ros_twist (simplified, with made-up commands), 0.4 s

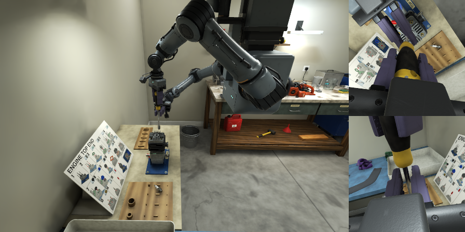R 451 -33 338, 17 99 0, 99 -17 0, 17. L 451 -31 414, 0 0 -100, -60 80 0, 34. Base. Camera 354 832 772, 1 -89 -46, -100 -1 0

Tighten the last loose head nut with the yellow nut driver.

right_twist: {linear: {x: 0.041, y: -0.003, z: -0.001}, angular: {x: 0.00, y: 0.00, z: 0.00}}
right_gripper: {position: 0.017}
left_twist: {linear: {x: 0.042, y: -0.001, z: 0.000}, angular: {x: -0.01, y: 0.00, z: 1.91}}
left_gripper: {position: 0.024}
cmd_vel: {linear: {x: 0.000, y: 0.000}, angular: {z: 0.000}}
